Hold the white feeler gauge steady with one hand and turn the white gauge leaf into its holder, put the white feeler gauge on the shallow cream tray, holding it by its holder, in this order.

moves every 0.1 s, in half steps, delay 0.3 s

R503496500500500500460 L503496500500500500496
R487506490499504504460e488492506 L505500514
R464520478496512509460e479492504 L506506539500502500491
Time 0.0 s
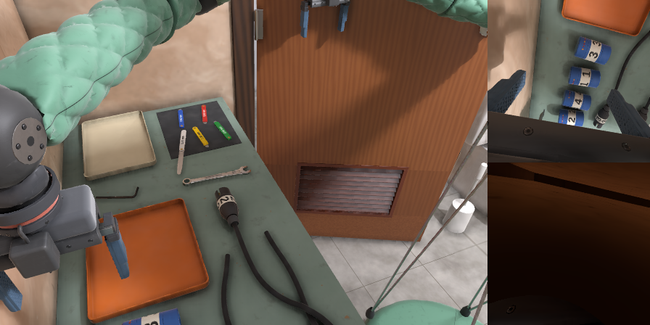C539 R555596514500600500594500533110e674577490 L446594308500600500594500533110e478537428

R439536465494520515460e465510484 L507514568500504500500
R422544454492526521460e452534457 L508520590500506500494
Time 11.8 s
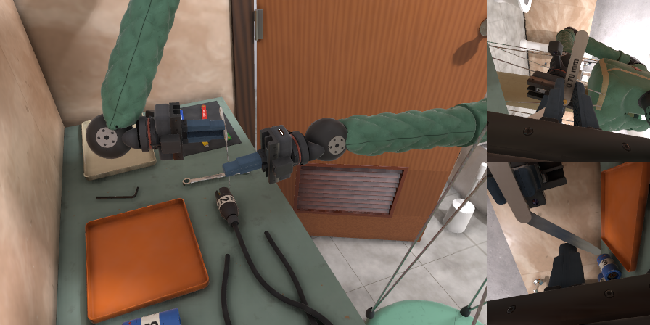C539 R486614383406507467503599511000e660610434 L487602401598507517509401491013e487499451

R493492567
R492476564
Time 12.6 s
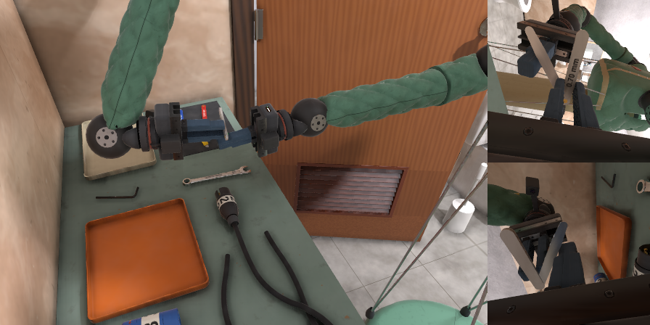C539 R482612408406507467504599511000e656597460 L487602401598507517509401492013e487499451

R503486502
R503492500
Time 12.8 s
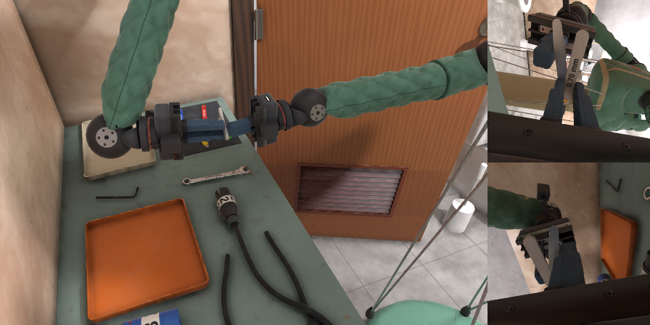C539 R482608410406507467504599511000e656596461 L487602401598507517509401492013e487499451

hold
hold
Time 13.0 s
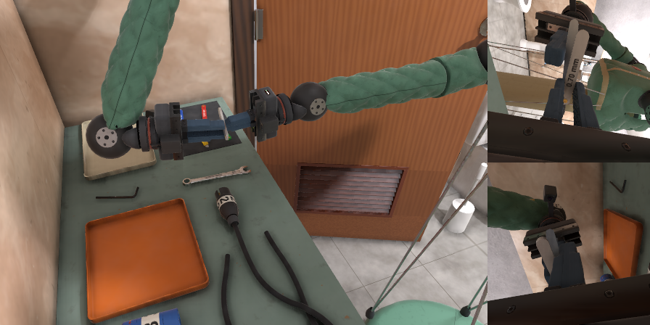C539 R482606411406507467504599511000e656596461 L487602401598507517509401492013e487499451

hold
hold
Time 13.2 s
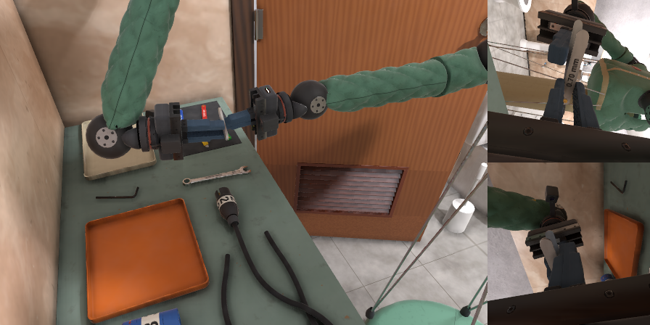C539 R482606411406507467504599511000e656596461 L487602401598507517509401492013e487499451

R504496495
hold
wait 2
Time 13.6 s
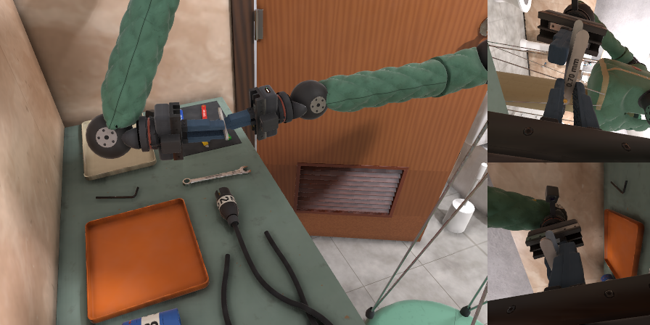C539 R482606411406507467504599511000e656596461 L487602401598507517509401492013e487499451

R502490497
R502486497
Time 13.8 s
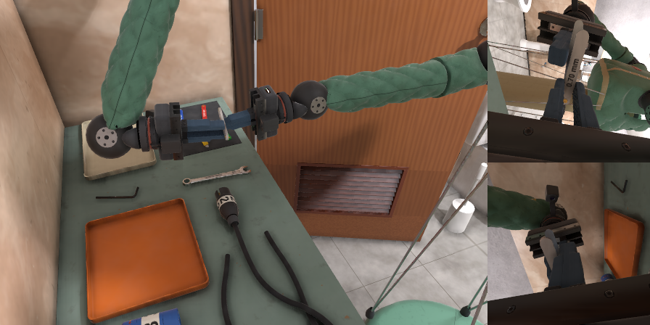C539 R482606411406507467504599511000e656596461 L487602401598507517509401492013e487499451

hold
hold
R502504497
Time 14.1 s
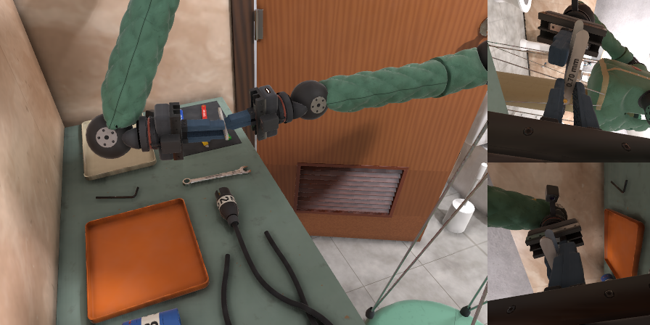C539 R482605411406507467504599511000e656597461 L487602401598507517509401492013e487499451

R506512499
R526514509
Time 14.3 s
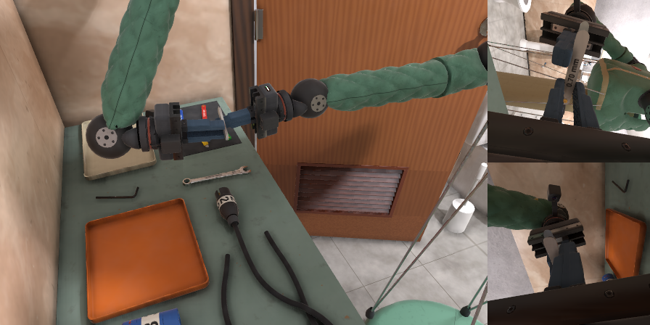C539 R482605411406507467504599511000e656597461 L487602401598507517509401491013e487499451

R547510517
R540504513
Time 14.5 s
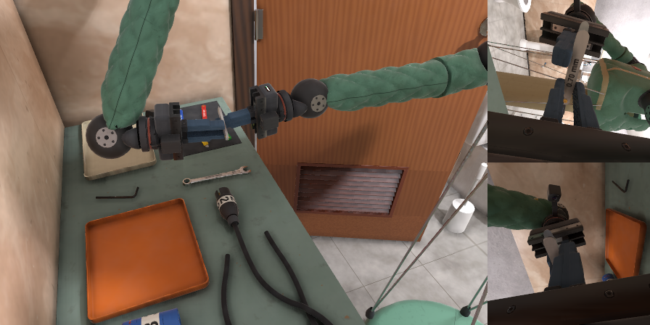C539 R482606410406507467504599511000e656596461 L487602401598507517509401492013e487499451

R520500503
L501496498
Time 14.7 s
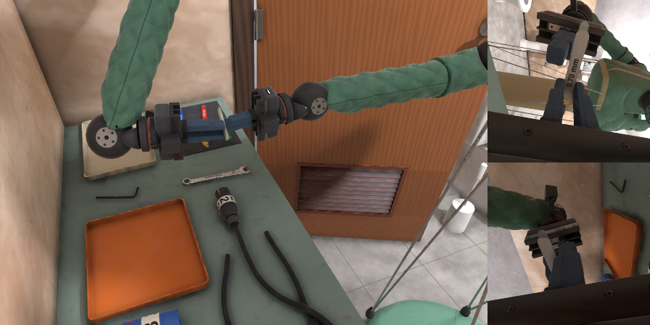C539 R487608413406507467504599511000e661596463 L487602401598507517509401492013e487499451

hold
R500496497
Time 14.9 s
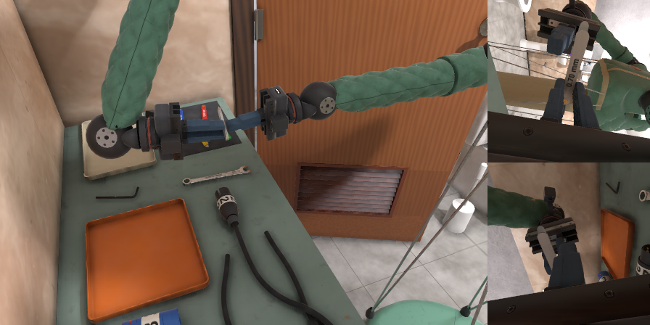C539 R489608413406507467504599511000e662596464 L487601401598507517509401492013e487499451

hold
hold
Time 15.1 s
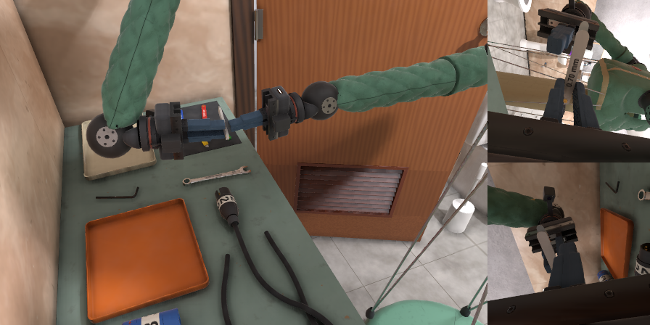C539 R489608413406507467504599511000e662596464 L487601401598507517509401492013e486499451

R503496500
hold
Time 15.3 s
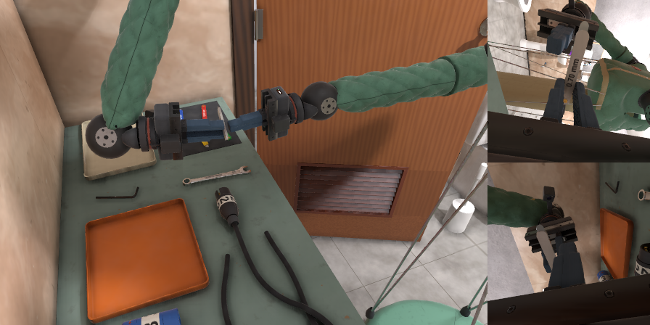C539 R489608413406507467504599511000e662596464 L487602401598507517509401492013e487499451

hold
hold
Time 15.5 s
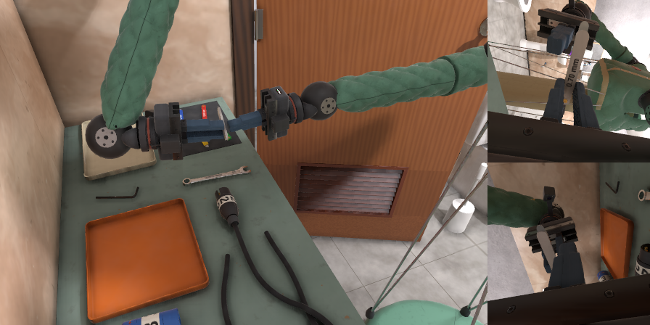C539 R489608413406507467504599511000e662596464 L487601401598507517509401492013e487499451

R527494490 L493502510500500507500
R554494485 L484506521498500519500
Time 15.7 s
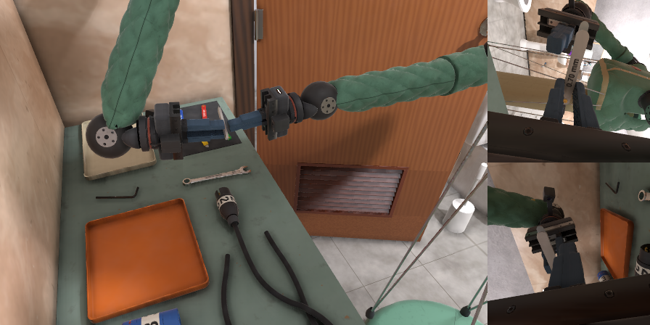C539 R489608413406507467504599511000e662596464 L487601401598507517509401492013e487499451

R572494481 L475510534496502529500
R569490481 L469514542495500536500
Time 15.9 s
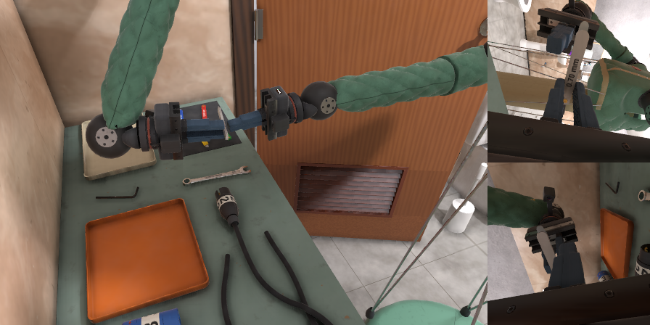C539 R490608413406507467504599511000e664597464 L486602402598509517510401492013e487499451

R559494481 L458520546494500538500
R544496485 L454522545494500538500
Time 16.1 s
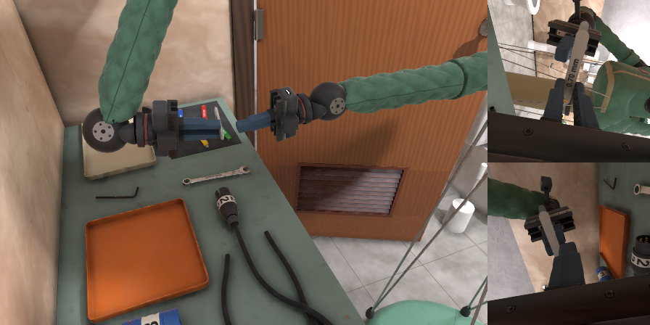C539 R499607411406507467504599511000e671600461 L483604406596522516523403494013e489496453

R523496492 L447524545493500540500e523482520
Re494486521 L444524545495500541500e524486518
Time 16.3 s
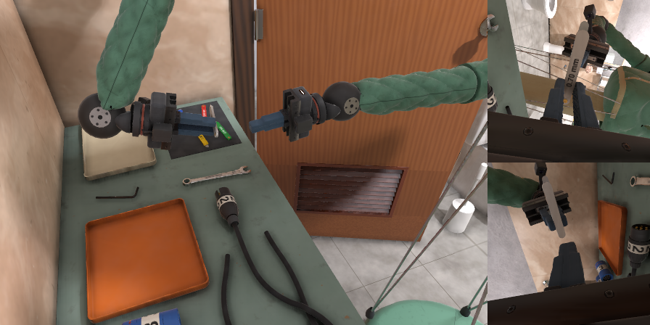C539 R503607410406507467504599512000e677602459 L479605410594532516533406495013e492494456

R502496497 L441524543495500541500
L442522541496500539500
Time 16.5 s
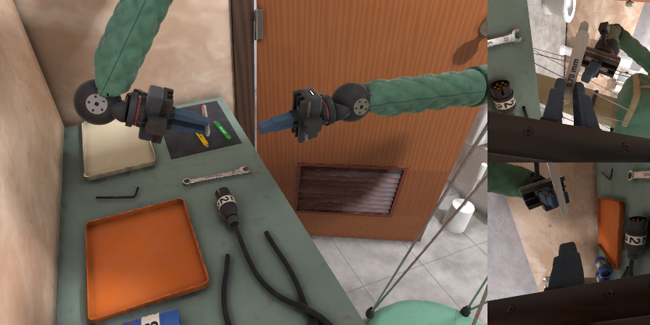C539 R506607409406507467504599511000e680604458 L474608415588544514545411497013e495492458

L437526541495500541500
L435526541493500540500
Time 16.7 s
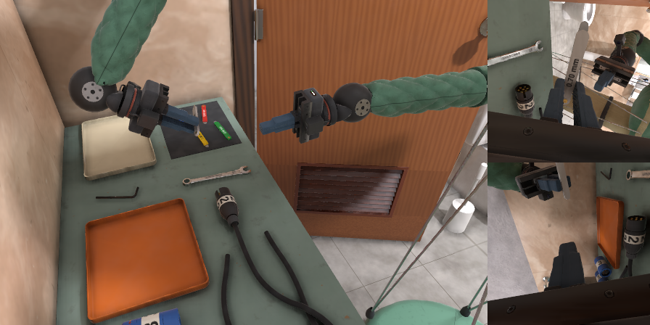C539 R506607409406507467504599511000e680603459 L465612421579560513560420500013e498490461

L432528541493500540500
L427530541495500541500
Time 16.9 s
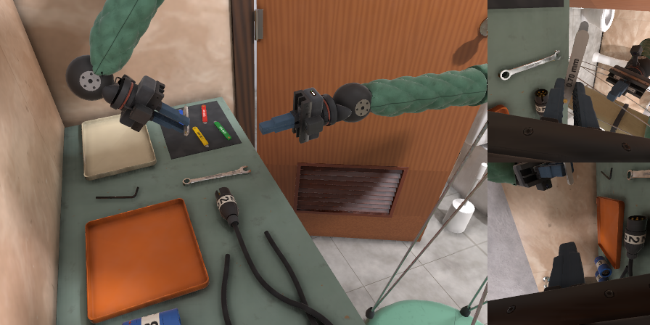C539 R506607409406507467504599511000e680603459 L460614424573568512568427501013e501490463

R501498498 L426530539495500541500
L424532538495500541500
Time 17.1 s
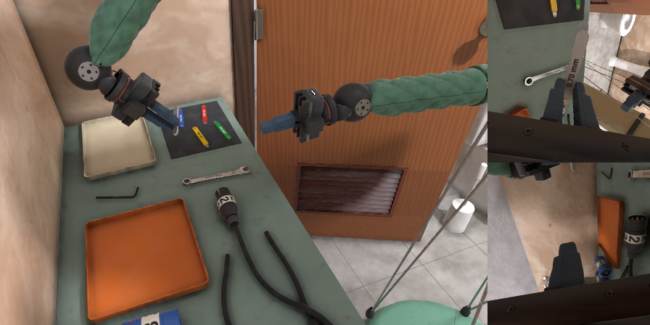C539 R506607409406507467504599511000e680603458 L453617428563577510578437503013e504491465

L421532539495500541500
L419532539495500541500
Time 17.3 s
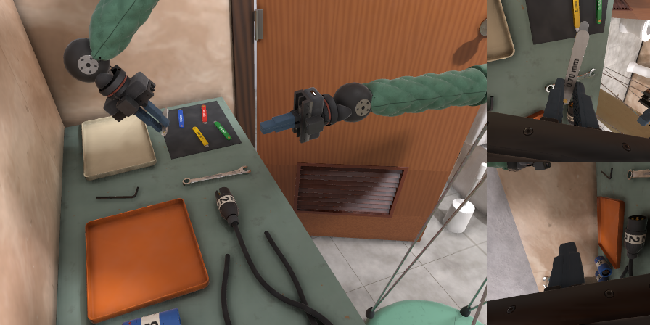C539 R506607409406507467504599511000e680603459 L443622433548587508587451504013e507492467

L417534538495500541500
L419538539495502541500
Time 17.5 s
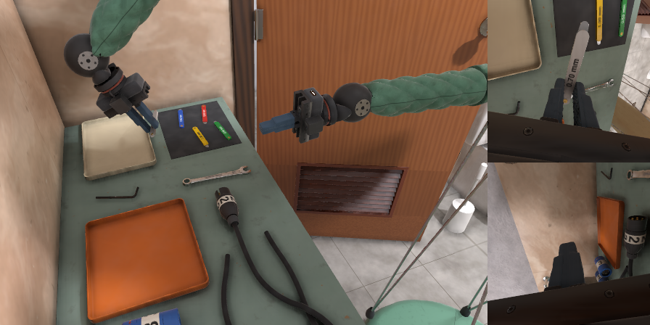C539 R506607409406507467504599511000e680603459 L437624437539592506592461505013e509495468

L424546536494502538500
L426556532495500536500e503572490
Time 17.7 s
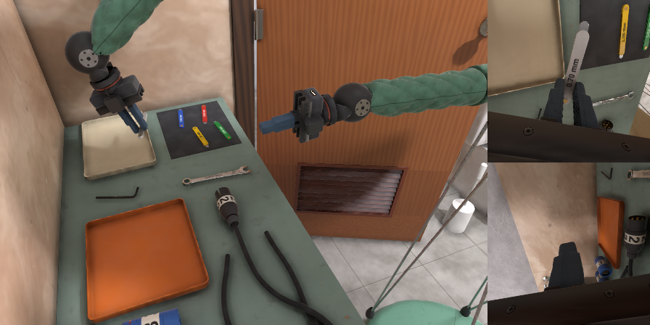C539 R506607409406507467504599511000e680603459 L426629442522597504597477505013e511499469

L447562521496500525500
L473562510499500514500
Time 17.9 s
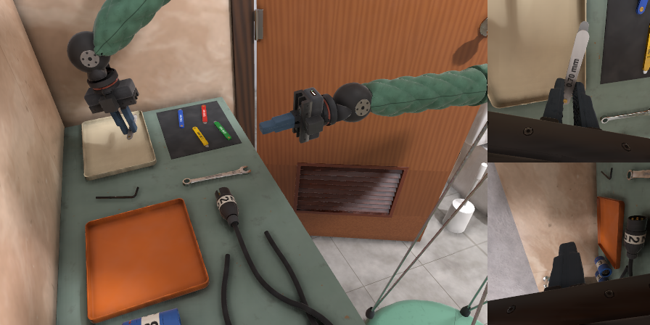C539 R506607409406507467504599511000e680603458 L419633445513599502599487505013e513504469

L490550503500500507500
L500534497
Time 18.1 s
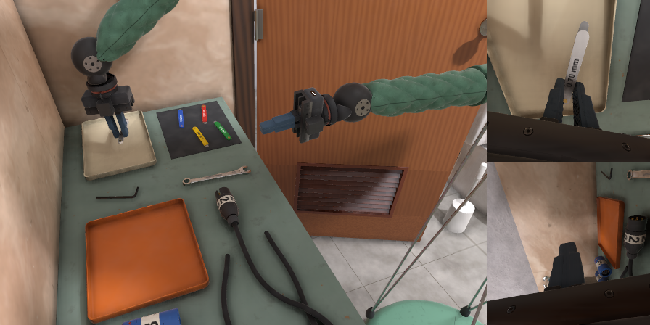C539 R506607409406507467504599511000e680603458 L412641448502600500600498505013e513510468

L502516497
hold
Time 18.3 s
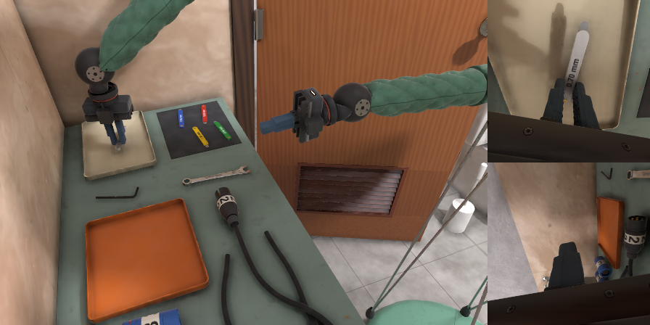C539 R506607409406507467504599511000e680603458 L411646449500600500600500505013e512515466

hold
hold
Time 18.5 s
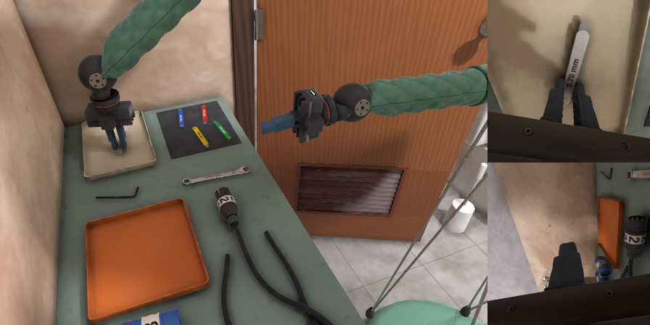C539 R506607409406507467504599511000e680603458 L411648448500600500600500505013e512517466

hold
hold
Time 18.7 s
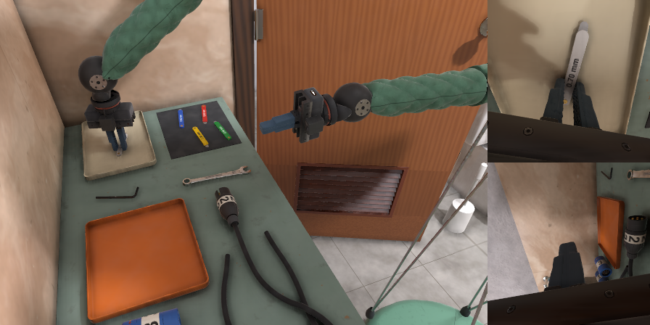C539 R506607409406507467504599511000e680603459 L411648448500600500600500505013e512517466

hold
R504498498 L504496498
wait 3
L501496498500500500510
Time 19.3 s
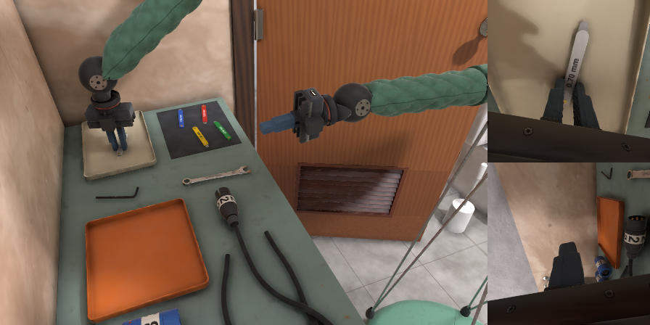C539 R506607409406507467504599511000e680603459 L411648448500600500600500505013e512517466

L501496498500500500509
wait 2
L503486500500500500508
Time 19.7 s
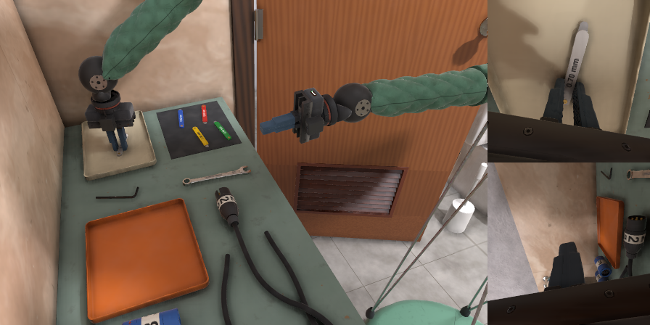C539 R506607409406507467504599511000e680603459 L411648448500600500600500505014e512517466

L503472500
L503452500502500501528
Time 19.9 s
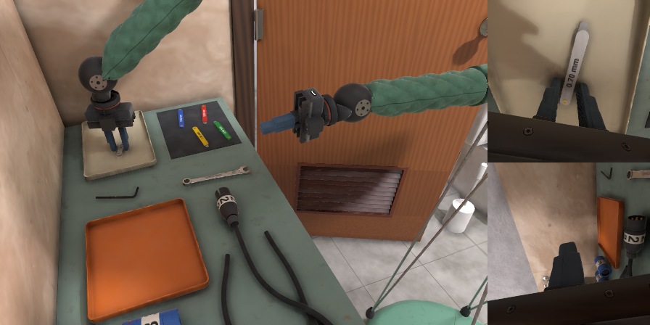C539 R506607409406507467504599511000e680603459 L411648448500600500600500505022e512517466

L502434497
L502422497500500500509
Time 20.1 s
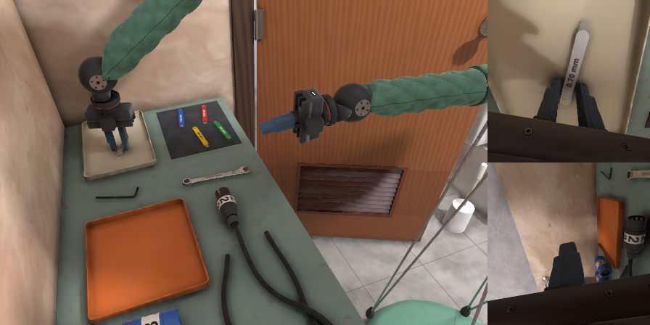C539 R506607409406507467504599511000e680603459 L411647448500600500600500505030e512516466

L503416500
L503424500
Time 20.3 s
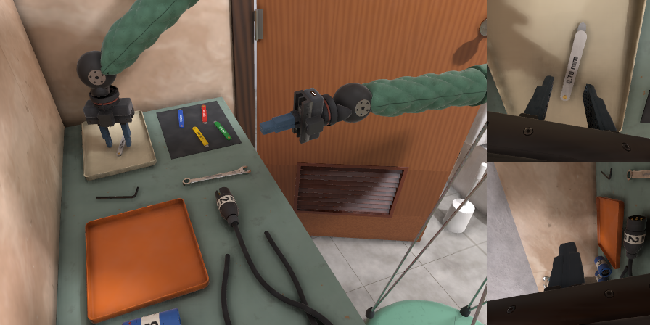C539 R506607409406507467504599511000e680603459 L411640448500600500600500505051e513511468

L501438498
L502458497
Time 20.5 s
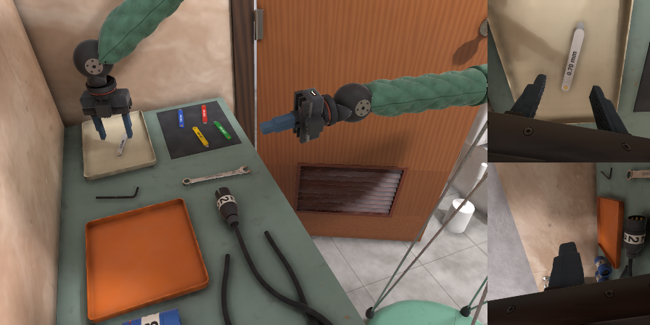C539 R506607409406507467504599511000e680603459 L411632448500600500600500505060e515505470

L502476497
hold
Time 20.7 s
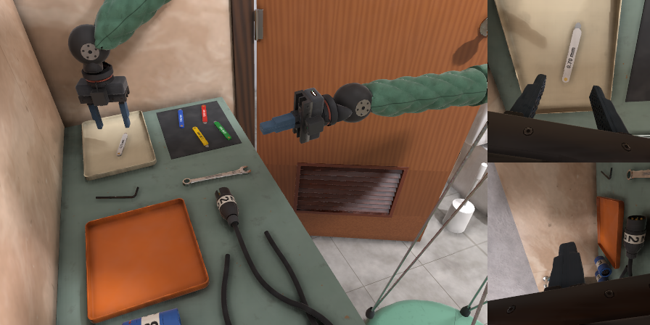C539 R506607409406507467504599511000e680603459 L411625448500600500600500505060e516501471

hold
L503496500
